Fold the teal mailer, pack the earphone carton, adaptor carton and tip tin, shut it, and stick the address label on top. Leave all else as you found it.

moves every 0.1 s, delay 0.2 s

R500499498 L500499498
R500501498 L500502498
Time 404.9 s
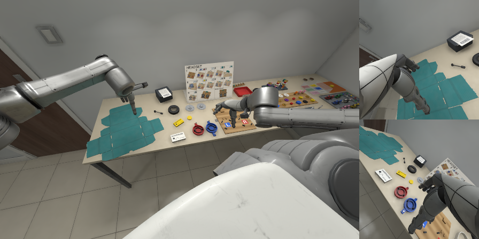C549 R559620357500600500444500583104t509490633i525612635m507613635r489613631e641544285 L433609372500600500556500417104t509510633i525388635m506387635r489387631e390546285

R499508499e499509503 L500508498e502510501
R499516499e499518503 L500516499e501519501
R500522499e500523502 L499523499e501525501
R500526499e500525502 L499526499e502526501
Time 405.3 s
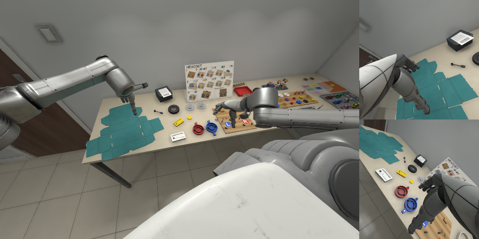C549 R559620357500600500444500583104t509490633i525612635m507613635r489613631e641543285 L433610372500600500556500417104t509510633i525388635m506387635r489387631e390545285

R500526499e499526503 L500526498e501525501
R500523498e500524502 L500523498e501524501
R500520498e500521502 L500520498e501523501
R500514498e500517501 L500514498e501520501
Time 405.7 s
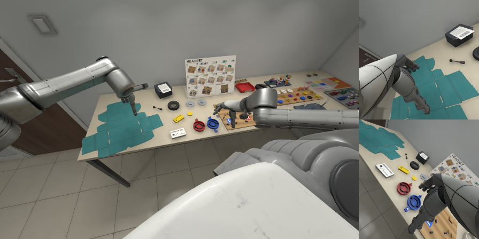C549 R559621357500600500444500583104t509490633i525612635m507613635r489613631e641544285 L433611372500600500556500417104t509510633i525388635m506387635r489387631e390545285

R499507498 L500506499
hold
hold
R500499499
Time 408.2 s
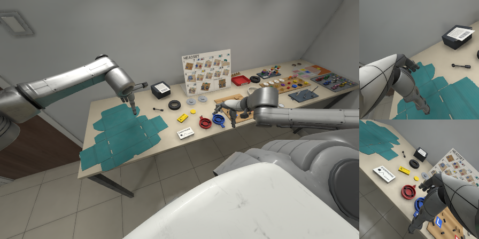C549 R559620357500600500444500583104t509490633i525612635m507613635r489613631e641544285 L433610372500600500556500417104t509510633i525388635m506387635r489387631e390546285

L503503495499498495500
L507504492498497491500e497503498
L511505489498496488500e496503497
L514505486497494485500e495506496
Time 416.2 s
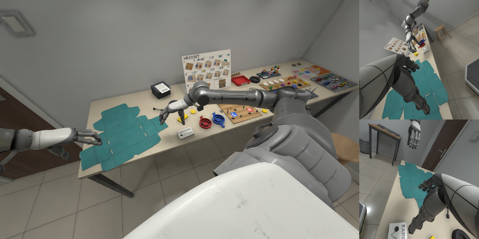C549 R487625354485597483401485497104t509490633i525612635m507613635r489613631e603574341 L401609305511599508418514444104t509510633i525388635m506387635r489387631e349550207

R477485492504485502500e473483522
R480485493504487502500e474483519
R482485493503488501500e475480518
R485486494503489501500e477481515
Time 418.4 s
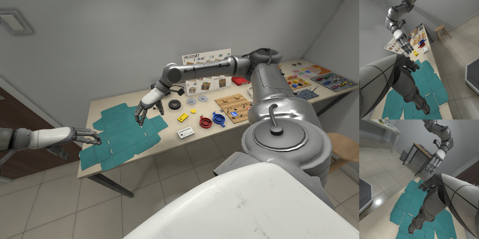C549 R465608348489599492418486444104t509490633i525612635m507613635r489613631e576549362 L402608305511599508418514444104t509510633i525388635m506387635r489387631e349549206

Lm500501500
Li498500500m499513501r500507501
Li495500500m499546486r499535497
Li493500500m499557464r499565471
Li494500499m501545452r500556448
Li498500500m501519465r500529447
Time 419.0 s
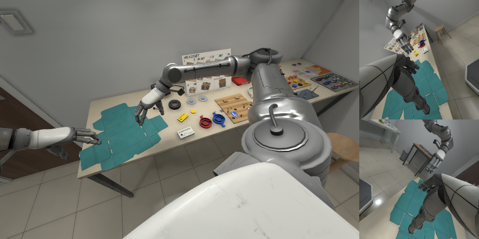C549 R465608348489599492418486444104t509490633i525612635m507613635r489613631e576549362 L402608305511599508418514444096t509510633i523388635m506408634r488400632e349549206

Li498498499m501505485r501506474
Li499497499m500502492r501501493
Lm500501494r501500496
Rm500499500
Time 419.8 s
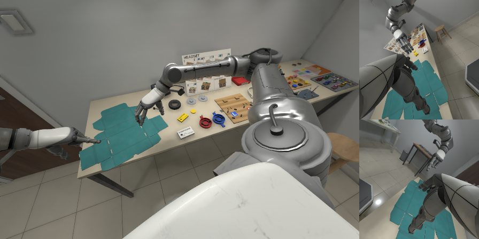C549 R465608348489599492418486444104t509490633i524612635m506609636r489611632e576549362 L402608305511599508418514444073t509510633i516388634m506453580r490457572e349549206

Rm501480464r503472447
Rm501495484r501494470
Rm501498493
Rm501500495r500500497
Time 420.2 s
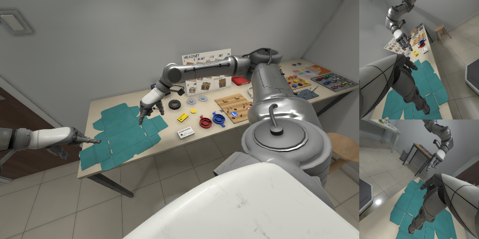C549 R465608348489599492418486444074t509490633i517612634m506548589r489544583e576549362 L402608305511599508418514444073t509510633i516388634m506453580r490457572e349549206

Rm500500496
Rr500500499
R500501499t501503501i500493502 L501500499t501497501i500501501
R500509499t501507501i500490502 L501509499t501493501i500505501
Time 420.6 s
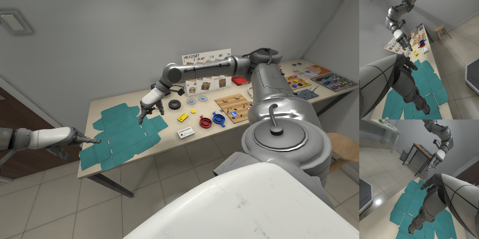C549 R465608348489599492418486444074t509490633i517612634m507547581r489544572e576549362 L402608305511599508418514444073t509510633i516388634m506453580r490457572e349549206

R500519499t502510501i500488501 L501519500500501500500t502490501i500508501
R500523499t502510500i500489500 L501524500t502490500i500509501
R500523500t502509499i500490496 L500523500t502491499i500510500
R500521499t502509497i500490493 L500521499t502491497i500510499
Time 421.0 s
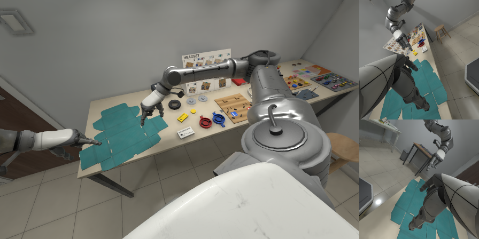C549 R465612348489599492418486444061t510497634i517602636m506547580r489543571e575552362 L402612305512599507418514444063t510503634i517393635m506453580r490457572e349552207

R501520499500501500500t502509494i499490490 L501520498t502491494i500510495
R501518499t503510492i500491492 L501518499t502490492i499510492
R501516499t503510491i500496495 L501516499501500500500t503490491i500509490
R500514499t501504495i500497498 L500513500t501496495i500504495
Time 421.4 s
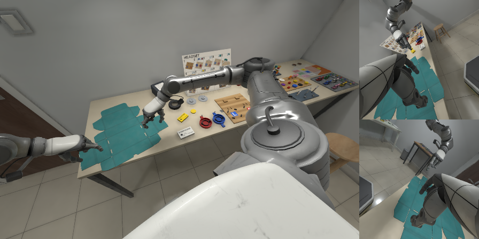C549 R465622348489599492418486445041t512510631i516587628m506547580r489543571e575557361 L402622305512599507418514445043t512490631i517407634m506453580r490457572e350557208

R500512499t501502497 L501512499t500498497i500504496
R501511499t500501499i500498500e497505500 L501511499t500499499i500504498e501505505
R501511499t500502499e497506500 L501511499
R500511499t500501501e497506500 L501511499t500498500
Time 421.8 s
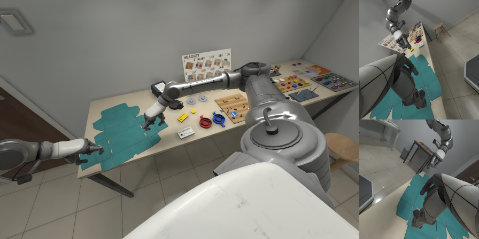C549 R464629348489599492418486445030t514518623i516581623m506547580r489543571e574561361 L402629305512599508418514445031t514482623i516416625m506453580r490457572e351561208

R501512498t500504501i501495499m500500499r500500499 L501512499t499500502i500502500
R501511499t500500499i500501500m501500500r500500501 L500511499t500493500i501509498m500500498r500500498
R500511500t500501500i500499500m500500501r500500501 L500511499t500499499i500500501m500499500r499500500
R500511499t500500499i499502500m500500501 L501512499t500497498i500502499r500500499
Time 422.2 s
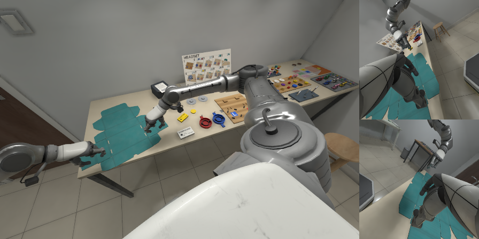C549 R465634348489599492418486445027t515520623i517579623m506547580r489543571e573564361 L402634306512599508418514445028t514481623i517420623m506453580r490457572e351564209

R501512498i500501500 L501512499t500502499i499495501m500500501r500500501
R501512499r500500499 L501511499t500501500
R500511500 L500511499
R500511499 L500511499
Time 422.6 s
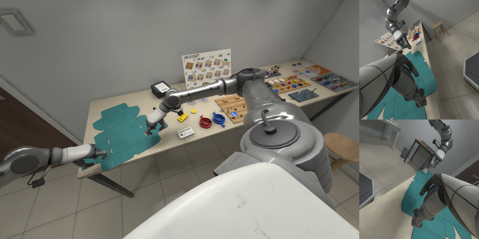C549 R465640348489599492418486445026t515521622i517580623m507547581r489543572e572567360 L402640305512599508418514445024t515478622i517423623m506453580r489457571e352567209

R501511499 L501511500
R501507499 L501507500
hold
hold
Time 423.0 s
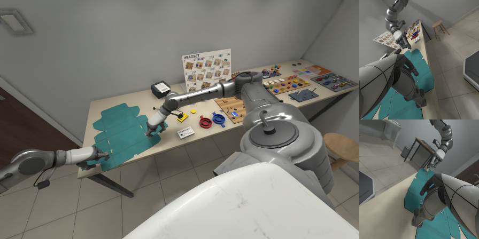C549 R465645348489599492418486445026t515521622i517580623m507547581r489543571e572570360 L402645306512599508418514445026t515479622i517420624m506453580r489457571e352570210

R500505499 L502505499
R500512499 L502512500
R500513498 L502513501
R500511498 L502511501
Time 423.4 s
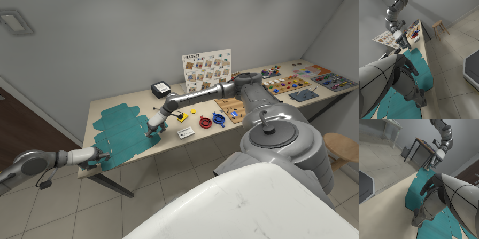C549 R464647348489599492418486445026t515521622i517580623m507547581r489543571e571571360 L402646306512599508418514445026t515479622i517420624m506453580r489457571e353571210

R500509499 L502508500
R500506499 L501506500
Rt500500501
hold
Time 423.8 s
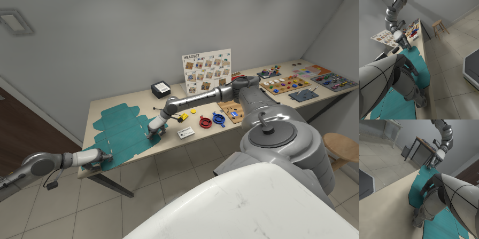C549 R464652348489599492418486445026t515521621i517580623m507547581r489543571e570575359 L403652306512599508418514445026t515479622i517420624m506453580r489457571e354575211

hold
R500501499t500500502 L501501500
R499500498 L502500500t500501502
R497500497 L504499502
R495500495t500500502 L506500503
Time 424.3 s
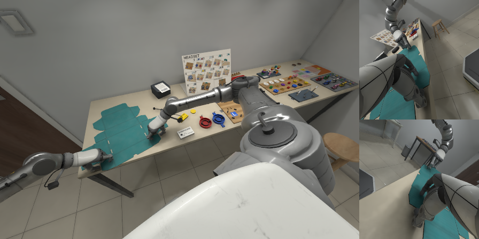C549 R464652348489599492418487445026t515521621i517580623m507547581r489543571e570575359 L402652307511599508418514445026t515479621i517420624m506453580r489457571e354575212

R495500495 L506500503
R496500496e495500502 L506500502t500499501e501500508
R497500496 L505499502
R497498497 L504498502t501496501
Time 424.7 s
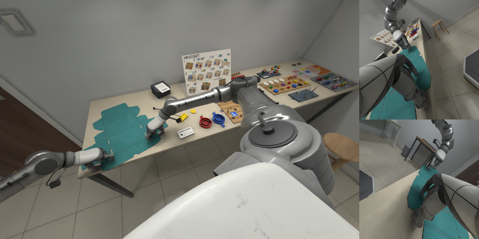C549 R462652347489599492418487445028t515520623i517580623m507547581r489543571e569575360 L404652308511599508418514445028t515481622i517420624m506453580r489457571e354575213

R497496497t501504500 L503495501t501494500
R498493498499500502500t501506499 L503493501t501493500
R498489497499500503500t502508498 L504490501501501498500t501492499
R498487496498500503500t502509498 L505487501502501497500t502491498
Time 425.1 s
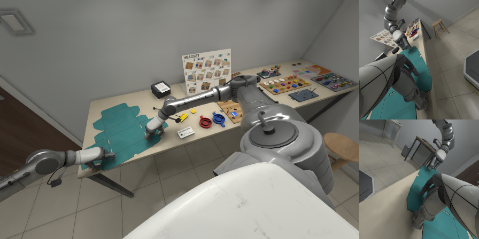C549 R462651346489599492418487445031t514516624i517580623m507547581r489543571e568574360 L405651308511599508418514445031t514484624i517420624m506453580r489457571e354574214

R496485495497500504500t502511498 L506485502503500496500t502489498
R494484494497500505500t502512498 L507483503503500495500t502487497
R491483493497499506500t503514498 L510483505504500494500t503486497
R489484491496499507500t503515498 L513484506504500493500t503485497
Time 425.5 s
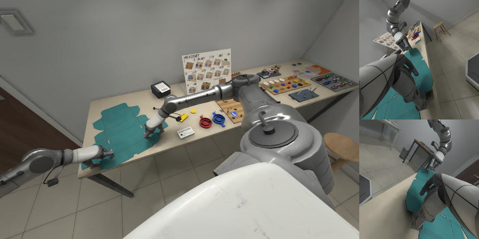C549 R461646346485598490418482446033t514514623i517580623m507547581r489543571e570573360 L406646309515598510418518445033t514486623i517420624m506453580r489457571e353573213

R486487489495500507500t503517498 L515488508505501493500t503484498
R484493487494500507500t503516498 L518493510505501492500
R482501485494499507500t502514500 L520501510504500492500t502489501
R482507486495499507500t501506501e489519497 L519506511504500493500t501496501
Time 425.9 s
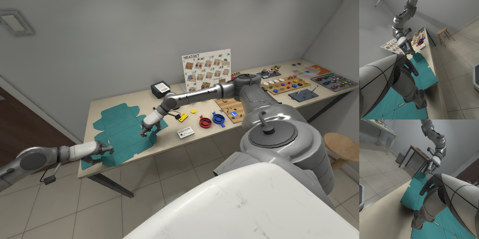C549 R457638344477596486420473447028t515519621i517580623m507547581r489543571e570572360 L409638312522596516420527447026t515478620i517420624m506453580r489457571e353573212

R483504487495500507500t500501501 L518504510505500493500t500500501
R484504487495501507500t500497501 L518504510505500493500t499503501
R485506488495500508500t499496501 L518506509505500492500t499505501
R485509489494500509500t499495501 L517509509506500491500t499505501e513527504
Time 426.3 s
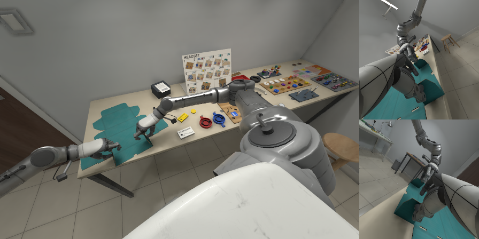C549 R449639337468592478424461448016t517531621i517580623m507547581r489543571e567579358 L418639316532592521423539449016t517469621i517420624m506453580r489457571e356580214

R487512490494500509500t499495501 L514512508506500492500t499505501
R490513492496500508500t499495501 L510513507505500493500t499505501
R494512495497500505500t499495500 L507512504504500495500t499504500
R497509496498500503500t499496500 L505509501503499497500t500503500
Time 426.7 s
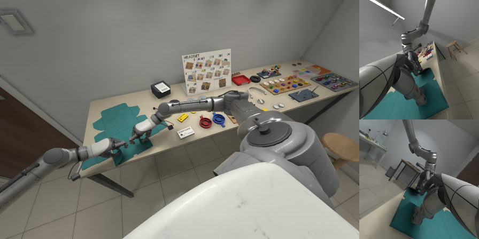C549 R442643333457585470429448452022t516526622i517580623m507547581r489543571e564592354 L425643321543586529429552453022t515475622i517420624m506453580r489457571e361591216

R498505497t499496500i499504501 L504505500t499503500i499495501
R499502497i499506502 L503502500499500500500
R502490500502500497500 L499490498497501503500i499493501
R506475503504500493500i499507501e502465520 L495475495495500506500
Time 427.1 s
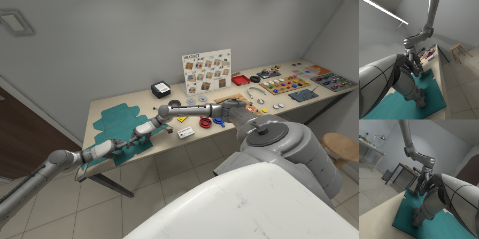C549 R440646332452582468432443454023t515522622i517576622m507547581r489543571e563598350 L426646323547582533432557455023t515478622i517424623m506453580r489457571e365598216

R508466506506500492500i499506501e502454524 L492466494494500508500i499493501
R509467509506500492500t500500501 L488467495495500509500t500499500i500498500
R507475519505500492500t500501500i500498500 L479475501495500509500i500502500e487464509
R504484531505500491500t500502500 L470484508494500508500e492472512
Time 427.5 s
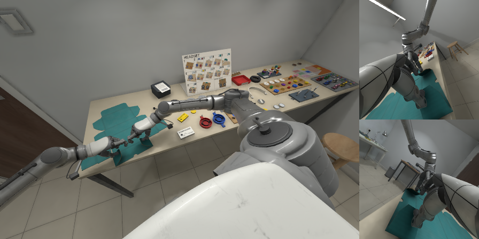C549 R442638334459587473428451451029t515519622i516583624m507547581r489543571e564585356 L424638321541587527428549452029t515481622i516417624m506453580r489457571e359586216

R501493543505500491500 L460492516494500508500i500503500e497483516
R500499550506500492500i500499499 L454499520495500508500e501491521
R497503552506500493500 L453503523495500508500e503493525
R495505551505500493500 L455505525495500507500e506495530
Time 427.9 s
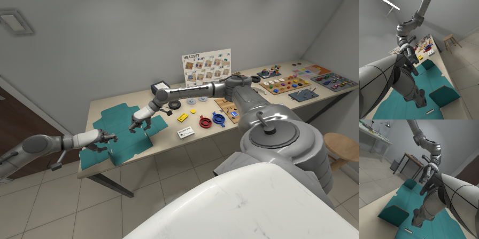C549 R444631347471593480422464448027t515521623i516581624m507547581r489543571e562574362 L411631324530593520422536448027t515479622i516419624m506453580r489457571e355574221

R492508551505500493500 L456508527495500507500e509497535
R489512550505500493500 L458511529496500507500
R488515544505500494500 L463515528497500507500
R489517537504501495500 L470518524497500506500
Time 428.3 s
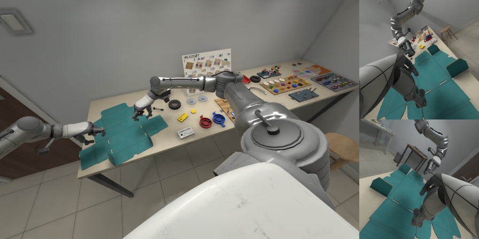C549 R443634370481597486419476446027t515521623i517580623m507547581r489543571e551572364 L390633335520597513419524446026t515479622i517420624m506453580r489457571e357572232

R493522523503501497500 L481522515498499505500
R497524511503500498500e475509495 L491524507
R499515503e485505496 L497515501500500502500
R500504500e492502498 L500504499
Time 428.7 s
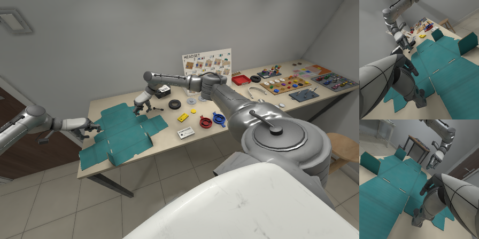C549 R439642386488599490418484445027t515521623i517580623m507547581r489543571e536574362 L377642344513599508418516445026t515479622i517420624m506453580r489457571e364574246

hold
hold
hold
hold
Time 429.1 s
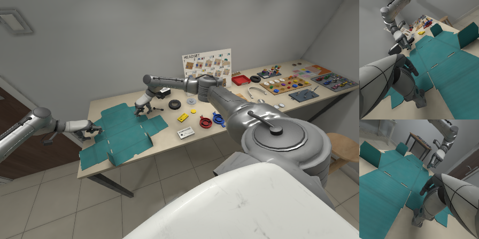C549 R438646388488599492418486445027t515521623i517580623m507547581r489543571e533576362 L376646345512599508418514445026t515479622i517420624m506453580r489457571e365576248

R500505498 L502505500
R499510497 L503510500
R499513497 L503513500
R499512497 L503512500
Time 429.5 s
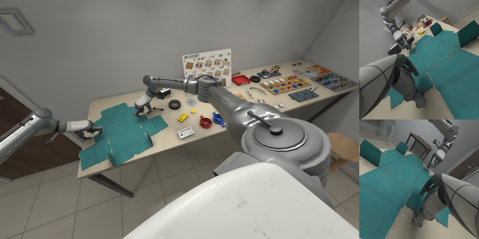C549 R438648388488599492418486445027t515521623i517580623m507547581r489543571e533576362 L376648346512599508418514445026t515479622i517420624m506453580r489457571e366576249

R497506496 L505507501
R495501496 L506501502
R495501495 L506500503
R496500496 L505500503t500499500
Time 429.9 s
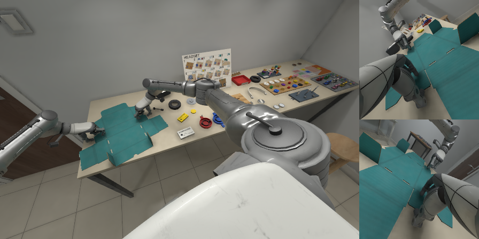C549 R437652387489599492418486445027t515521622i517580623m507547581r489543571e530579361 L377652347512599508418514445027t515479622i517420624m506453580r489457571e368579250

R496499496 L504498502
R497498497 L504497502t501495500
R497495497t501505500 L503494501e501496505
R498492497499500501500t501507499 L503491501501500499500t501492500e500495504
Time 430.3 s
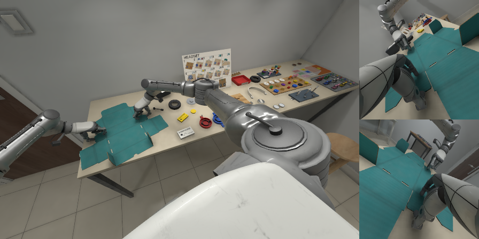C549 R435651386489599493418487445031t514517623i517580623m507547581r489543571e529579361 L378651347511599508418514445031t514484622i517420624m506453580r489457571e368579251

R498489496499500502500t502509499 L504488500502500498500t501491499
R498487496498500503500 L505487500502500497500t502490499
R496484495497500505500t502511498 L507484502503500496500t502489498
R494484494497500505500t502512498 L508483504503501495500t502488498
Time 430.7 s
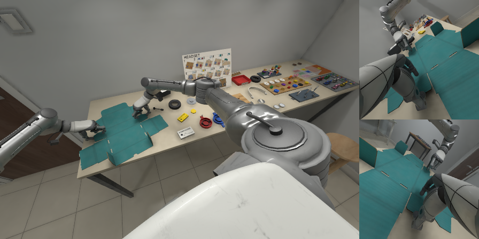C549 R435648386488599492418485445032t514515623i517580623m507547581r489543571e531578361 L379648348513599509418516445031t514484623i517420624m506453580r489457571e367577250

R491483492496499506500t502513498e494497500 L511483505504501495500t502486498
R488484490495499507500t503514498 L513484507504500494500t503486498
R486488488495500507500t503515498 L516488509505500492500t503485498
R484493487495499507500t503515499 L518493510505501492500t502486499
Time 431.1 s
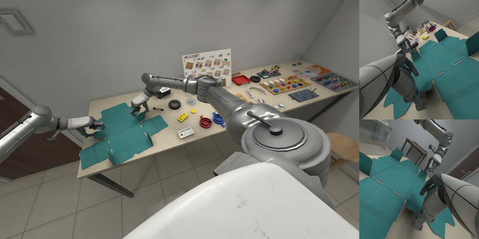C549 R432641385480597487419476446032t514516622i517580623m507547581r489543571e532577362 L381641350518597514419523446030t514483622i517420624m506453580r489457571e366577249

R482501485495499507500t502512500 L520502510504501492500
R482508485495500506500 L519506511504500493500
R483511485495500506500t499497503 L518504511505500494500t500500501
R483508486495500508500t498493503 L518504510505500493500t499503501e513511512
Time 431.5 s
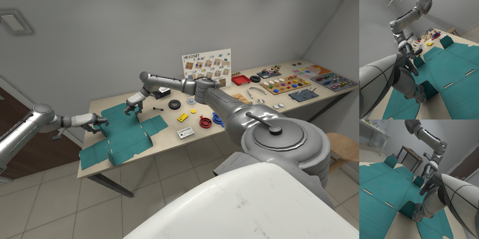C549 R425637380471594481422466447012t518535618i517580623m507547581r489543571e530578361 L388639354529594519422535448017t517469621i517420624m506453580r489457571e368579251

R484506487495501509500t499493503 L518506509505500492500t499505501e516512513
R486508487494501509500t499493502 L517508509506500491500t499505501e519515514
R488511490494500509500t499493501 L514511507506500491500t499505501
R491513492495500508500t499494500 L510513506505500493500t499504500
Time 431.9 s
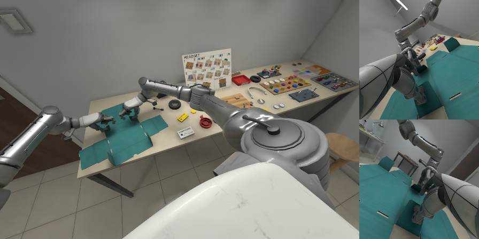C549 R418641374461589474426454451021t516527622i517580623m507547581r489543571e525585357 L396641359539589526426546451020t516473622i517420624m506453580r489457571e373584254

R494511495497500505500 L507512503504500495500t499504500
R496508495498500503500 L506508501502499497500
R498505496 L505504500t500503500i500497500
R499502496i499505501 L503502500i500495500
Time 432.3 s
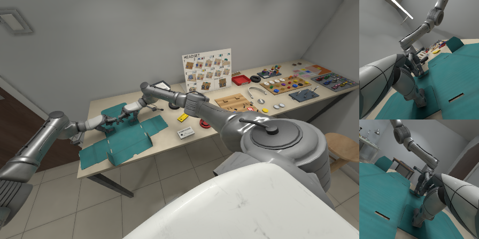C549 R414646372453582468431443454024t515521622i517577623m507547581r489543571e519591352 L400646362547582532432557455024t515478622i517423623m506453580r489457571e380590258

R502488499502500496500t499497501i499506501 L499488498498501504500
R507472502505500493500e517479516 L495471495495500508500i499494501
R512462504506500491500i499506501 L496461490494500510500i499494501
R520464504506500491500t500501500i500502501 L501463485493500512500t500499500i499498500e474467486
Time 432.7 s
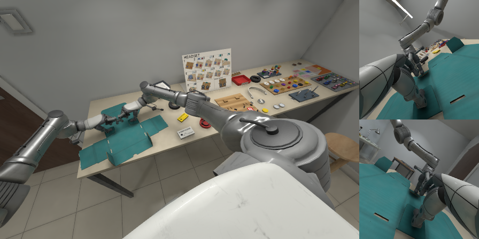C549 R415643372456584470430446453027t515520622i517579623m507547581r489543571e520591352 L399643361544584530430554453026t515480622i517421623m506453580r489457571e379590257

R533476505506500491500t500502500i500498500 L515475480491499517500i500502500
R545488507506500491500 L530487476491499520500
R554497507506500491500e542484508 L537502476491500519500
R559501507505500491500e542483506 L537514479492500517500
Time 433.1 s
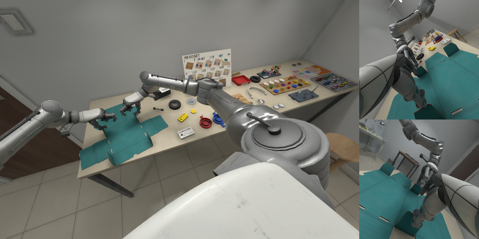C549 R426631375468592479423461449028t515520623i516582624m507547581r489543571e533579361 L402631355524595519421531447027t515479622i516418624m506453580r489457571e366576250

R559505505505499492500e541486502 L533523484493499515500
R558510504504499493500e540490498 L527525489494499512500
R553515502503500494500e534495496 L515516494
R545520501503500495500e528500494
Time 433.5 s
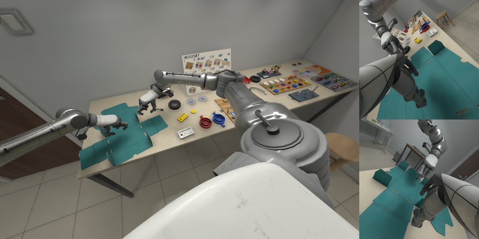C549 R451633378479597487420476446027t515520623i517581624m507547581r489543571e553571363 L415638346500600508417504445026t515479622i517419624m506453580r489457571e363565250

R529526499e513508495 L500500498500500500500
R514527499
R505517499500499499500 L500499499
R501505499
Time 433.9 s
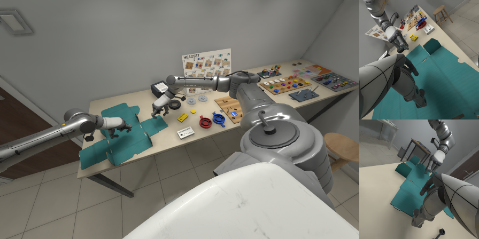C549 R468643379484598490418482445027t515520623i517581624m507547581r489543571e567571361 L417641346496600506417500444026t515479622i517419624m506453580r489457571e364566253

hold
hold
hold
hold
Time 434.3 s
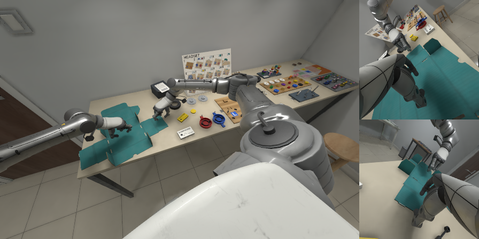C549 R469646379485598490418482445027t515520623i517581624m507547581r489543571e567573360 L418641345496600506417500444026t515479622i517419624m506453580r489457571e364565253

R499499499
hold
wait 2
L499506499t499504502i500496502
L498512499t498507505i499493505
